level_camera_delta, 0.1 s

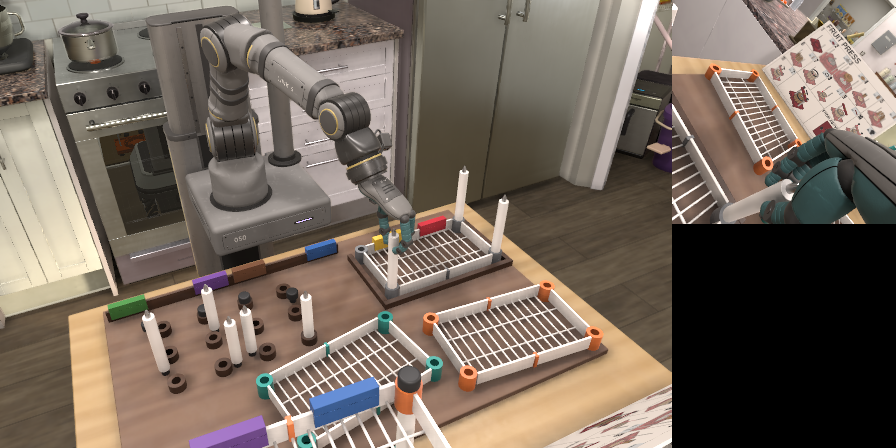R 78 531 702, 0 100 0, 62 0 -78, 12, tips 12 24 104, 21 47 106, 5 50 106. Base. Camera 663, -2 57 82, 100 3 0

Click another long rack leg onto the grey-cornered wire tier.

R500494500500500500506t500495500i500506500m500505500 B500500500
